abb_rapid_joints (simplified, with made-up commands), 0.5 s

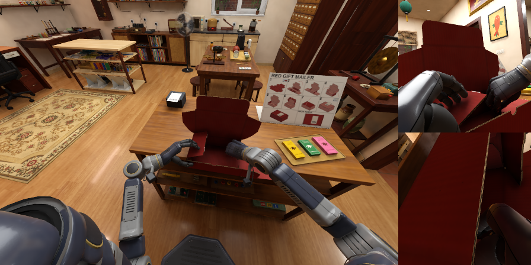R joints 54 48 -90 104 32 -50 -32, 533 -109 840, 59 -20 -79, 35 94 2, 0, tips 13 40 123, 20 52 126, 6 51 124, -13 49 122, -28 49 110. L joints 56 -4 -37 105 83 -73 -46, 440 84 908, 24 -81 -53, -70 24 -67, 63, tips 16 -7 125, 21 -85 125, 4 -86 125, -12 -86 121, -26 -82 111. Torso joints 529. Base. Camera 108 12 1393, 70 10 -71, 14 -99 0
T_ROB_R: MoveAbsJ [54.2,47.6,-90.1,104.1,32.5,-49.7,-31.6], v10, fine, tool0;
T_ROB_R: g_MoveTo 0.0;
T_ROB_R: Set_thumb [13.0,40.0,122.8];
T_ROB_R: Set_index [20.3,51.9,126.1];
T_ROB_R: Set_middle [5.7,51.1,123.8];
T_ROB_R: Set_ring [-12.8,48.9,121.5];
T_ROB_R: Set_little [-28.0,49.1,109.6];
T_ROB_L: MoveAbsJ [56.4,-3.6,-37.2,105.1,82.6,-72.7,-45.9], v10, fine, tool0;
T_ROB_L: g_MoveTo 63.4;
T_ROB_L: Set_thumb [15.7,-7.3,124.6];
T_ROB_L: Set_index [21.0,-85.5,125.1];
T_ROB_L: Set_middle [4.2,-85.9,125.3];
T_ROB_L: Set_ring [-12.3,-86.1,121.2];
T_ROB_L: Set_little [-25.9,-82.4,110.9];
Set_torso [529.4];
Set_base [0.0,0.0,0.0];

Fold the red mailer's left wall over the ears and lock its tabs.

T_ROB_R: MoveAbsJ [53.7,47.5,-90.7,102.1,33.3,-49.2,-32.1], v20, fine, tool0;
T_ROB_R: g_MoveTo 0.1;
T_ROB_R: Set_thumb [20.5,78.7,100.3];
T_ROB_R: Set_index [18.3,24.6,111.3];
T_ROB_R: Set_middle [4.8,42.5,118.4];
T_ROB_R: Set_ring [-11.4,44.3,119.0];
T_ROB_R: Set_little [-27.8,48.9,109.5];
T_ROB_L: MoveAbsJ [50.0,7.2,-41.9,111.4,62.4,-73.8,-31.0], v100, fine, tool0;
T_ROB_L: g_MoveTo 60.5;
T_ROB_L: Set_thumb [14.8,-9.0,124.6];
T_ROB_L: Set_index [20.9,-85.7,125.1];
T_ROB_L: Set_middle [3.3,-83.7,125.5];
T_ROB_L: Set_ring [-12.4,-86.1,121.9];
T_ROB_L: Set_little [-26.7,-86.0,110.2];
Set_torso [528.4];
Set_base [-0.1,0.0,0.0];
